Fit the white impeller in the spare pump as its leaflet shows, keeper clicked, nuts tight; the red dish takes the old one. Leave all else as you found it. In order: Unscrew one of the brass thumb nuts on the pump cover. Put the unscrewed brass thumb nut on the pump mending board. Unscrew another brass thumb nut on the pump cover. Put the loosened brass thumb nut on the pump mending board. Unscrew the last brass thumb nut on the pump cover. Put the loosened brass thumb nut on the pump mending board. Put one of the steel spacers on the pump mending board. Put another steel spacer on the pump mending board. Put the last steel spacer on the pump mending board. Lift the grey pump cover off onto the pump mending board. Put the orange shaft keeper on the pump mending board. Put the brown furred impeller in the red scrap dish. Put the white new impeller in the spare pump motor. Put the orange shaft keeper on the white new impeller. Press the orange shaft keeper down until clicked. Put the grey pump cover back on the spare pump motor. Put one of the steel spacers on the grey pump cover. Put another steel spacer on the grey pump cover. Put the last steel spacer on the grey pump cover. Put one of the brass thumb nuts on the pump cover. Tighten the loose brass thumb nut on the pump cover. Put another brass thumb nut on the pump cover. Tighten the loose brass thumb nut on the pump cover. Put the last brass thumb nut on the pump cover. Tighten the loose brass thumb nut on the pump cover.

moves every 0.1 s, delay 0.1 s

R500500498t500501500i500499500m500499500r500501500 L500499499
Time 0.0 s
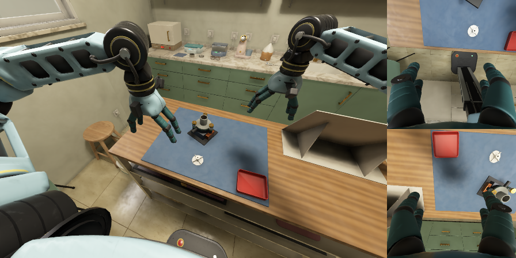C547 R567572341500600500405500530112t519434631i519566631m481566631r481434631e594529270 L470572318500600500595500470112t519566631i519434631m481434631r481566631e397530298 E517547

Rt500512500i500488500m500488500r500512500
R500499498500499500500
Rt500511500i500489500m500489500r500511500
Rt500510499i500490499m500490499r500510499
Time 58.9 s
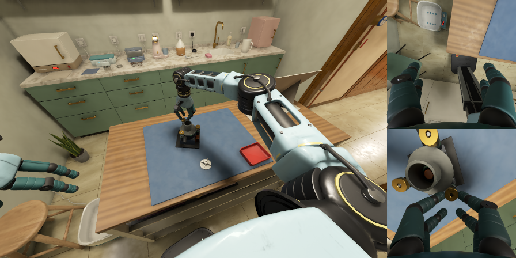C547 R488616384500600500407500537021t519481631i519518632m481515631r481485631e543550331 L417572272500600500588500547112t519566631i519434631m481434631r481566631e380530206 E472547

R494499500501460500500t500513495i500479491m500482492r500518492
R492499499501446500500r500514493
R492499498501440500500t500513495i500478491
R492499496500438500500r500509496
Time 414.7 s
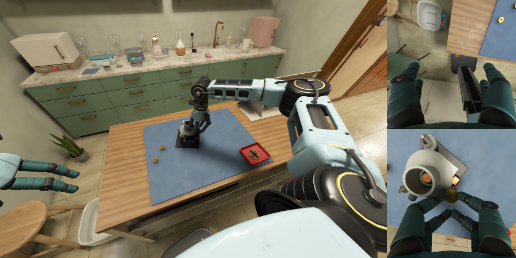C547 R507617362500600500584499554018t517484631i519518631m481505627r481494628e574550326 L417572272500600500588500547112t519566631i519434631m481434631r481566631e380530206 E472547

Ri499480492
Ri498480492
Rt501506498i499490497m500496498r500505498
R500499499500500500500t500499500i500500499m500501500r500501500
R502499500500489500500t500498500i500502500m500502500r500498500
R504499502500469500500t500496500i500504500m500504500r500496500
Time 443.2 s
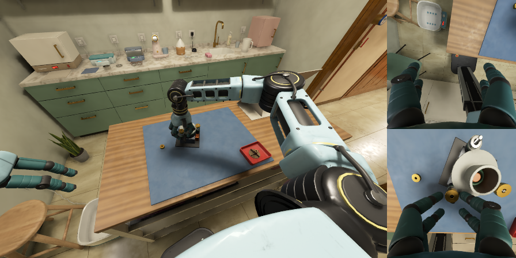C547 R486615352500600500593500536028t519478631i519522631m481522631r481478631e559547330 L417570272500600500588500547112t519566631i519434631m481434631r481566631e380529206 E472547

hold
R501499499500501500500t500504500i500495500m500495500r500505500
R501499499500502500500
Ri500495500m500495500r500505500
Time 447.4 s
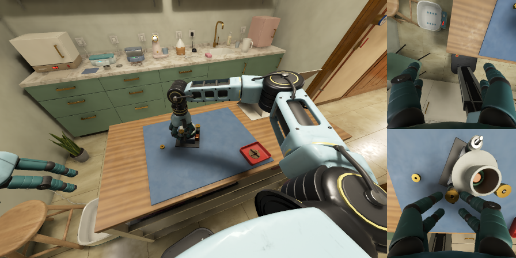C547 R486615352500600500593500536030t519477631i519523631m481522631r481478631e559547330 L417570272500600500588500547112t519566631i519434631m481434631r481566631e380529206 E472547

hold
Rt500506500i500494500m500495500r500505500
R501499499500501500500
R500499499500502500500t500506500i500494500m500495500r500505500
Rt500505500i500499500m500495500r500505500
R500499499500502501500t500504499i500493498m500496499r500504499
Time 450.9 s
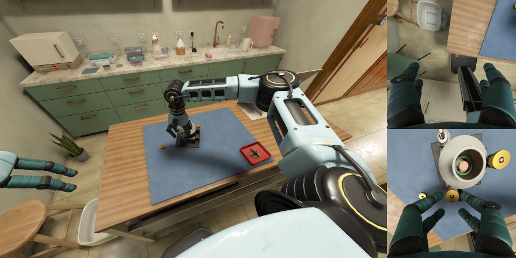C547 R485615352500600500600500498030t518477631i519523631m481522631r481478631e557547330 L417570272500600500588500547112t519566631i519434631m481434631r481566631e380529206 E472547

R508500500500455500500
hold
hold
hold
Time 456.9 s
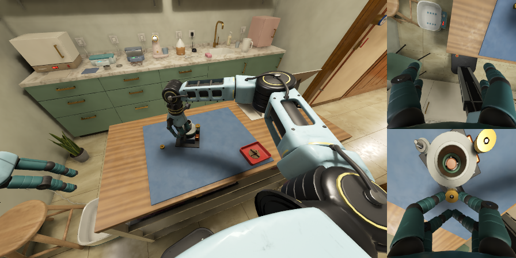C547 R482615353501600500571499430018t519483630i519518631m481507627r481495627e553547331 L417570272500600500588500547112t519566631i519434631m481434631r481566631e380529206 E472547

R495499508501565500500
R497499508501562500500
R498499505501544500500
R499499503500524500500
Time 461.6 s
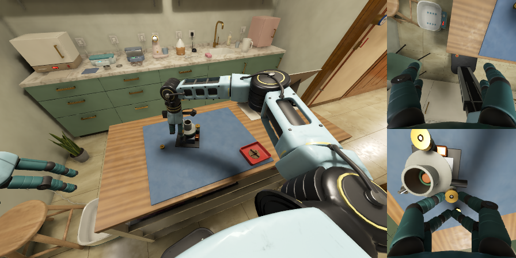C547 R480616357501600500502500400019t518483630i519518631m481506627r481494627e550547331 L417570272500600500588500547112t519566631i519434631m481434631r481566631e380529206 E472547

hold
Rt500506498i500489496m500496498r500504498
R500499498500495500500t499500500i500501500m500499500r500499500
R501499495500477500500t500498500i500502500m500502500r500498500
R502499492500457500500t500496500i500504500m500504500r500496500
R504499490500442500500t500496500m500504500
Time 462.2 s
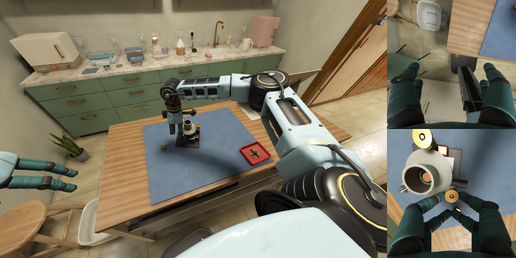C547 R480616356501600500515500401022t518481630i519520631m481507627r481492627e551547331 L417571272500600500588500547112t519566631i519434631m481434631r481566631e380529206 E472547

R506499490500436500500t500497500m500505501r500496501
R508499491500434500500t500499500m500509502r500491502e509498499
R509500492500434501500m500510503r500490503
R510500494500434500500t501500501m500509503r500491503
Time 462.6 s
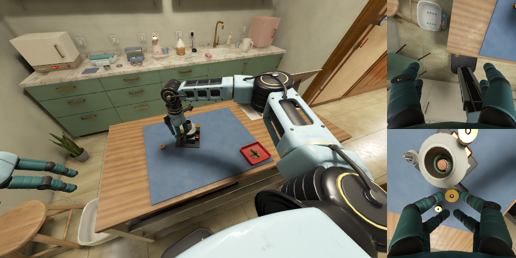C547 R482615353501600500577500436028t518478630i519522631m481514629r481486628e554547331 L417570272500600500588500547112t519566631i519434631m481434631r481566631e380529206 E472547

R511500496500434500500m500506502r500494502
R511499498500435500500m500504501r500496501
R511499500500438500500t500499500
R508499500500456500500
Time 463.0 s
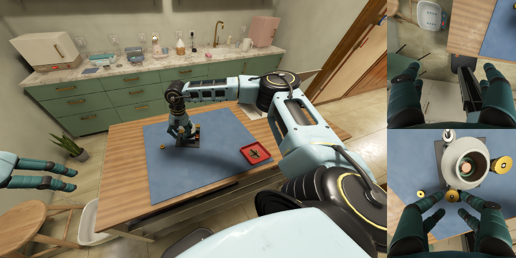C547 R485615352500600500600500507028t519478631i519522631m481521631r481479631e558548330 L417570272500600500588500547112t519566631i519434631m481434631r481566631e380529206 E472547

R505500500500475500500m500501500
hold
R501500499500498500500
hold
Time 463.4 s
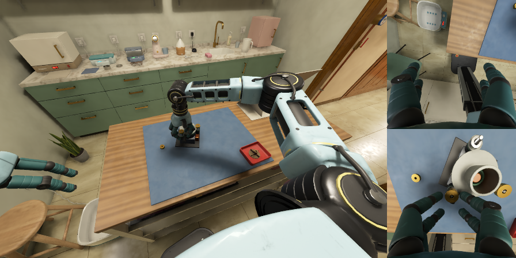C547 R486615352500600500593500537029t519477631i519522631m481522631r481478631e559548330 L417570272500600500588500547112t519566631i519434631m481434631r481566631e380529206 E472547

hold
R501499499500501500500t500505500i500495500m500495500r500504500
hold
R500499499500502500500t500505500i500495500r500504500
R500499499500502500500t500505500i500499500m500495500r500504500
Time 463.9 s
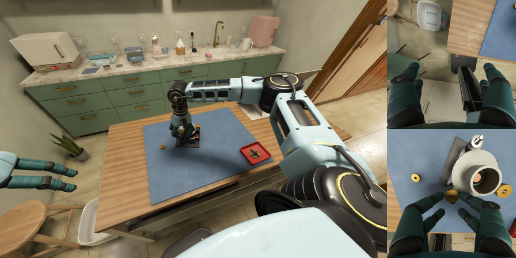C547 R487615352500600500593500536022t519481631i519519631m481519631r481481631e559548330 L417570272500600500588500547112t519566631i519434631m481434631r481566631e380529206 E472547

R500499499500502500500t500501500r500504500
R500500499500506500500t500504498i500492497m500494498r500505498
R497500499500523500500t500508496i500484494m500489495r500511495
R494500498500542500500t500513495i500478491m500484492r500516493e491497501
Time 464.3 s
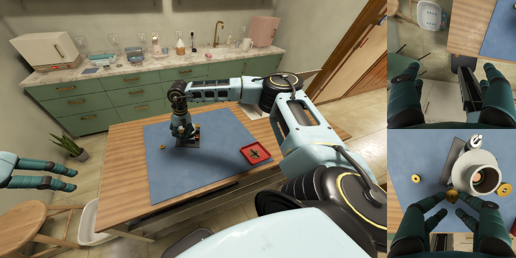C547 R486615352500600500595500531020t519483631i519519631m481514630r481485630e559548330 L417570272500600500588500547112t519566631i519434631m481434631r481566631e380529206 E472547

R491499499500557500500e489496501
R490499500501563500500e488496501
R490499502501564500500m500493497e487498501
R491499504500565500500e487500501
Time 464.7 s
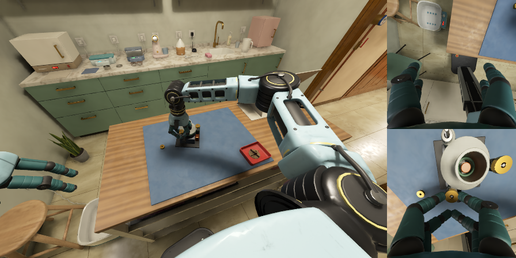C547 R483616352501600500595499469018t519484630i519517631m481506626r481494627e555547331 L417571272500600500588500547112t519566631i519434631m481434631r481566631e380529206 E472547

R492499506500565501500e488500501
R494499507500565501500e489499501
R495499508500565500500
R497499508500561500500
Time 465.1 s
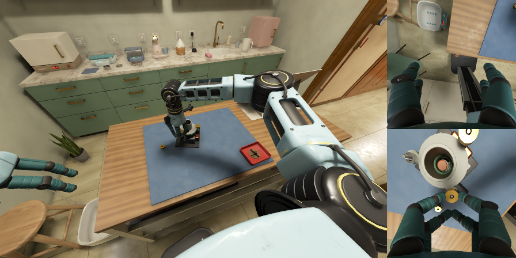C547 R481616354500600500549500413018t519484630i519517631m481506627r481494627e552547331 L417571272500600500588500547112t519566631i519434631m481434631r481566631e380529206 E472547

R498499506500544500500
R499499502501524500500
R500499500
hold
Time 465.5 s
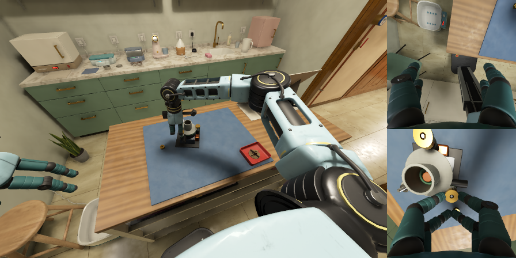C547 R480616357500600500503500400018t519484630i519517631m481506627r481494627e551547331 L417571272500600500588500547112t519566631i519434631m481434631r481566631e380529206 E472547

hold
hold
R500499499500499500500t500506498i500490497m500496499r500504499
R500499498500495500500t500501500i500501500m500499500r500499500
R501499495500477500500t500498500i500502500m500502500r500498500
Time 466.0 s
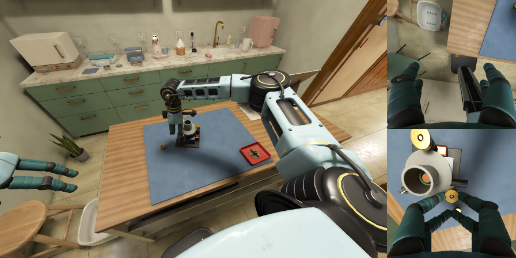C547 R480616357501600500502500400018t519483631i519518631m481506627r481493627e551547331 L417571272500600500588500547112t519566631i519434631m481434631r481566631e380529206 E472547

R502499492500457500500t500496500i500504500m500504500r500496500
R504499490500443500500t500496500i500504500m500505500r500496500
R506499490500437500500
R508500491500435500500t500499500i500501500m500505501r500496501
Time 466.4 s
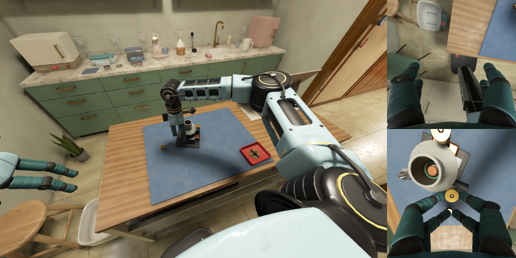C547 R481616354500600500548500412027t519479631i519522631m481510627r481489627e553548331 L417571272500600500588500547112t519566631i519434631m481434631r481566631e380529206 E472547

R509500492500434500500t500499500m500508502r500493502
R510500494500434500500m500509503r500492503e509499499
R511500496500434500500m500508503r500492503
R511499498500434500500m500506502r500494502
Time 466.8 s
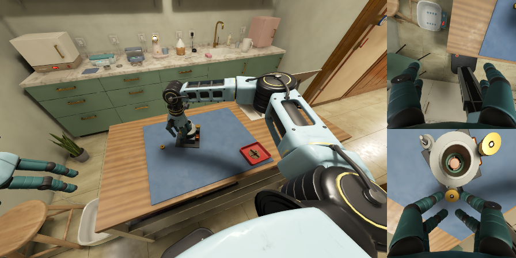C547 R483616352500600500595500469029t519478631i519523631m481517629r481483629e556548330 L417571272500600500588500547112t519566631i519434631m481434631r481566631e380529206 E472547

R510499500500438500500
R508499500500456500500
R505500500500476500500
Rr500499500
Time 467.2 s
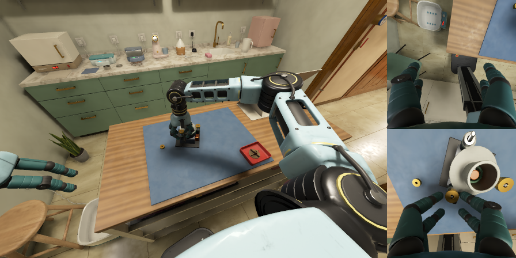C547 R486615352500600500595500532029t519478631i519523631m481522631r481479631e559548330 L417570272500600500588500547112t519566631i519434631m481434631r481566631e380529206 E472547

Rm500501500
hold
hold
Rt500504500i500495500m500496500r500504500
R500499499500501500500
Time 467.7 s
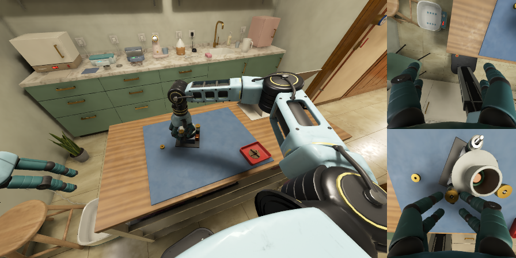C547 R487616352500600500593500536027t519479631i519522631m481522631r481478631e559548330 L417570272500600500588500547112t519566631i519434631m481434631r481566631e380529206 E472547

R500499499500502500500t500504500i500495500r500504500
Rt500504500i500499500m500496500r500504500
R500499499500502500500t500499500m500496500r500504500
R500499499500506500500t500501500i500497499m500499500r500501500
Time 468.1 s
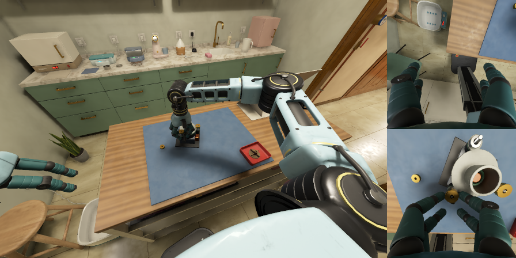C547 R486615352500600500594500534023t519482631i519521632m481517631r481483631e559548330 L417570272500600500588500547112t519566631i519434631m481434631r481566631e380529206 E472547

R497500498500523500500t500505498i500489497m500494498r500507498
R494500498500542500500t500511496i500482493m500487494r500513494
R491500499500556500500t500513495i500479492m500483493r500517493e489497501
R490499500500562500500i500480492m500487494
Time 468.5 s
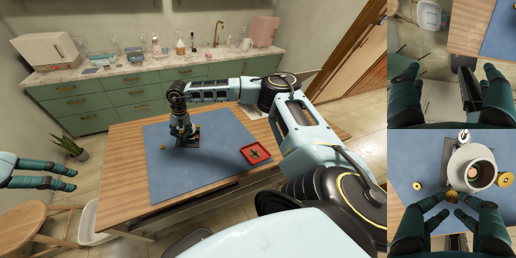C547 R485616352500600500600500497018t519483630i519518631m481507627r481493627e557548330 L417570272500600500588500547112t519566631i519434631m481434631r481566631e380529206 E472547

R490499502501564500500t500513496i500480492m500492497
R491499503501565500500
R492499505500565500500t500512496
R494499507500565500500i500479492
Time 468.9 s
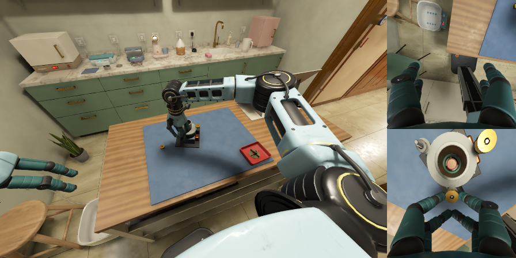C547 R481616353501600500571500430018t519484631i519518631m481506627r481494627e553547331 L417570272500600500588500547112t519566631i519434631m481434631r481566631e380529206 E472547

R495499508500565500500
R497499508500562500500e492498500
R498499505501545500500e494498500
Re495497500
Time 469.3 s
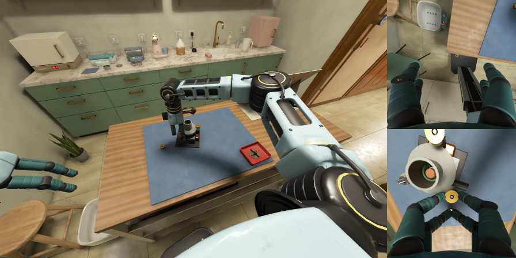C547 R480616356501600499510499400018t519484631i519518631m481506627r481494627e551547331 L417570272500600500588500547112t519566631i519434631m481434631r481566631e380529206 E472547

hold
hold
R500499499500500501500
hold
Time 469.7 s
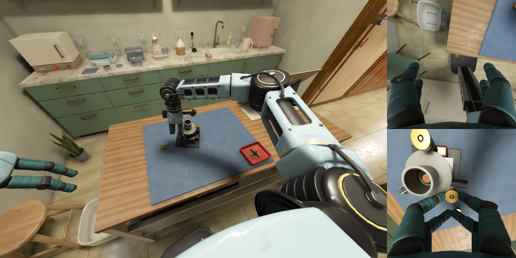C547 R480616357501600500502500400018t519484631i519518631m481506627r481494627e551547331 L417570272500600500588500547112t519566631i519434631m481434631r481566631e380529206 E472547

hold
hold
R499499498500499500500t500506498i500489496m500496498r500504498
R500499498500495500500t499500500i500501500m500499500r500499500
R500499495500477500500t500498500i500502500m500502500r500498500
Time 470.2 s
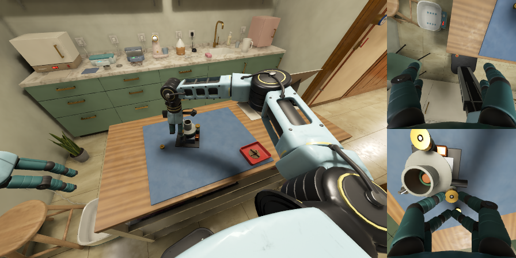C547 R480615357500600500503500400019t518483631i519518631m481506627r481493627e551547331 L417570272500600500588500547112t519566631i519434631m481434631r481566631e380529206 E472547

R502499492500457500500t500496500i500504500m500504500r500496500
R504500490500442500500t500495500i500505500m500510502r500491502
R506500490500436500500t500495500m500511503r500489503
R508500491501434500500t500498500i500501500m500511503r500489503
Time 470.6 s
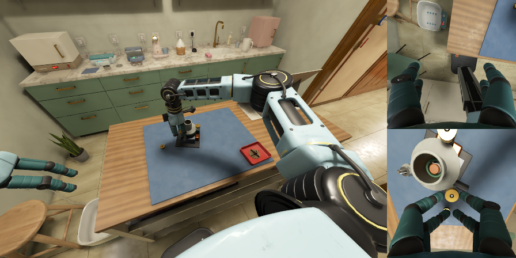C547 R481615354500600500556500417029t518478631i519523632m481514629r481486629e553547331 L417570272500600500588500547112t519566631i519434631m481434631r481566631e380529206 E472547

R509499493501434500500m500508502r500492502
R510499494500434500500e510499499
R511499496500434500500m500503501r500497501e510499499
R511500498500434500500e509499499
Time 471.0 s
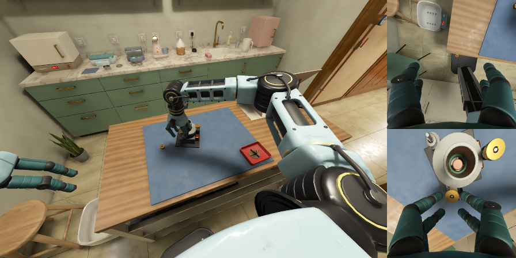C547 R484616352500600500598500479030t518477631i519523631m481521631r481479631e556548330 L417570272500600500588500547112t519566631i519434631m481434631r481566631e380529206 E472547

R511500499500438500500
R508500500500456500500m500501500
R505499500500476500500
hold
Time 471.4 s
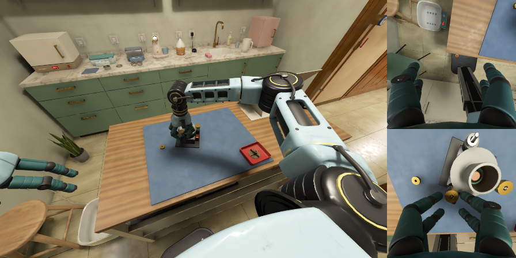C547 R486616352500600500594500535030t518477631i519523631m481522631r481478631e559548330 L417571272500600500588500547112t519566631i519434631m481434631r481566631e380529206 E472547

hold
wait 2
Rt500505500i500494500m500495500r500505500
R500500499500501500500
R500500499500502500500t500505500i500494500r500505500
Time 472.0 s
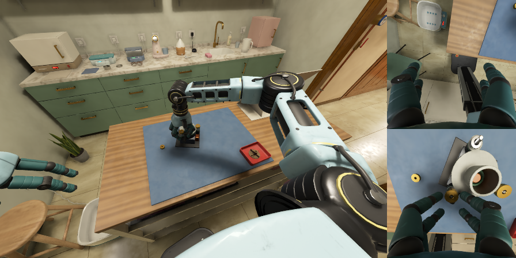C547 R487616352500600500593500536025t518479631i519521632m481521631r481480631e559548330 L417571272500600500588500547112t519566631i519434631m481434631r481566631e380529206 E472547

Ri500499499m500495500r500505500
R500499499500502500500t500503499i500494498m500496499r500504499
R500500499500506500500t500507497i500486495m500490496r500510496
R497500498500523500500t500512496i500479492m500484493r500516493
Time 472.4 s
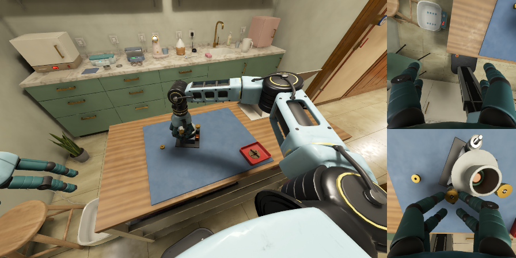C547 R486616352500600500594500534022t518482631i519519631m481515631r481485631e559548330 L417571272500600500588500547112t519566631i519434631m481434631r481566631e380529206 E472547

R494499498500542500500t500512495i500478491m500485493r500515493
R491499499500556500500t500513495i500478491m500489495r500511495
R490499500500563500500
R490499502500565500500e486496501
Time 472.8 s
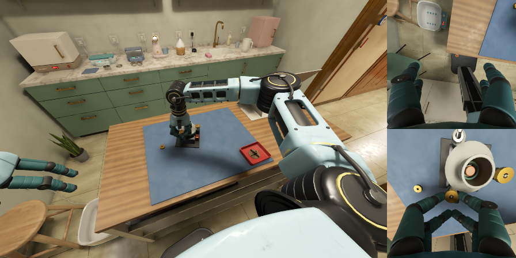C547 R484616352500600500599500488019t518483630i519518631m481506627r481494627e556548330 L417571272500600500588500547112t519566631i519434631m481434631r481566631e380529206 E472547

R491499504500565500500e486497501
R492499506501565500500e487498501
R493499507501565500500e490499500
R495499508501565500500e491498500
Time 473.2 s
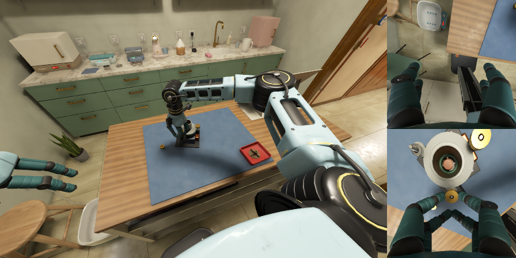C547 R481616354501600500564499423019t518483630i519518631m481506627r481494627e552547331 L417570272500600500588500547112t519566631i519434631m481434631r481566631e380529206 E472547

R497499508500561500500
R498499506500544500500
hold
hold
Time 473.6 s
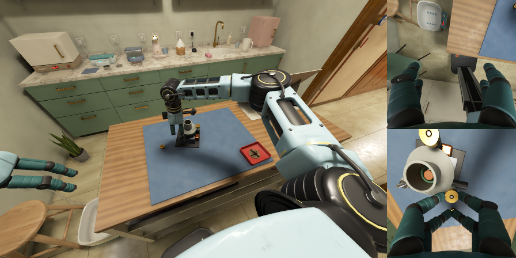C547 R480616356501600500506499400019t518483630i519518631m481506627r481494627e551547331 L417570272500600500588500547112t519566631i519434631m481434631r481566631e380529206 E472547

hold
hold
Rt500509497i500483494m500494498r500506498
R500499498500495500500t500503499i500494498m500498499r500502499
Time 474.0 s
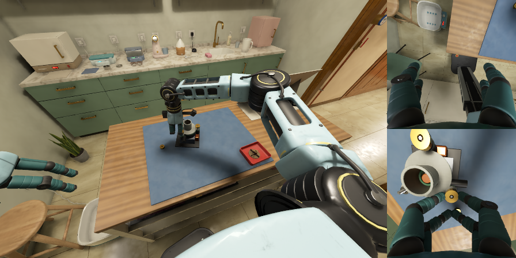C547 R480616357501600500502500400019t518483630i519518631m481506627r481494627e550547331 L417570272500600500588500547112t519566631i519434631m481434631r481566631e380529206 E472547

R501499495500477500500t500499500i500501500m500501500r500499500
R502499492500457500500t500497500i500503500m500503500r500497500
R504499490500442500500t500496500i500504500m500504500r500496500
R506500490500436501500
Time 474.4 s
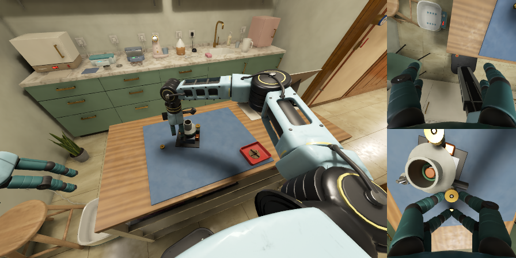C547 R481616355501600500539499408024t518480630i519520631m481509627r481492627e552547331 L417570272500600500588500547112t519566631i519434631m481434631r481566631e380529206 E472547

R508500491500434501500t500499500m500507501r500492501
R509500493500434500500t500499501m500509503r500490503
R510499494501434500500m500510503r500490503e510499499
R511499496501434500500r500492503e510499499
